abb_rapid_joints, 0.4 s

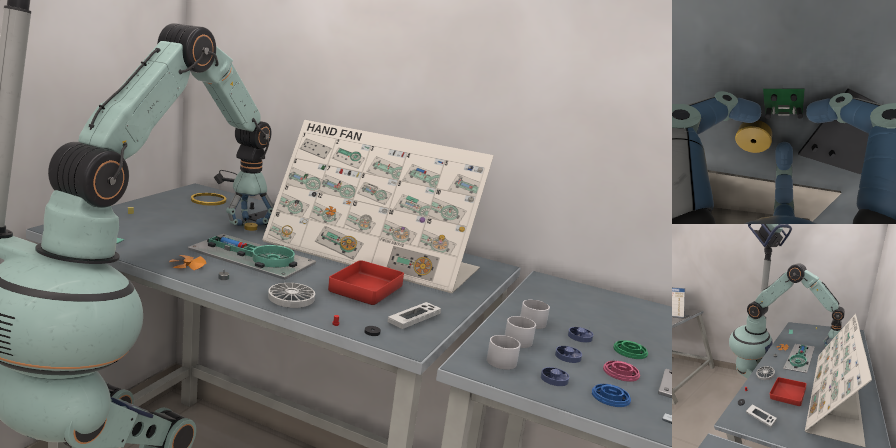R joints 2 32 94 1 43 10, 509 -18 4, 0 0 -100, 98 -21 0, 47, tips 0 -32 132, 27 15 132, -27 16 132. Torso joints 168. Base. Camera -1092 -1137 646, 84 44 -30, 49 -87 9
MoveAbsJ [2.0,31.9,94.0,0.9,42.9,9.6], vmax, fine, tool0;
g_MoveTo 46.5;
Set_thumb [0.0,-31.5,132.4];
Set_index [27.0,15.4,132.4];
Set_middle [-26.9,15.7,132.5];
Set_torso [167.9];
Set_base [0.0,0.0,0.0];

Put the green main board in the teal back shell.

g_MoveTo 33.1;
Set_thumb [0.0,-21.5,132.4];
Set_index [21.7,12.8,132.5];
Set_middle [-21.7,12.4,132.5];
Set_base [0.1,0.1,0.0];
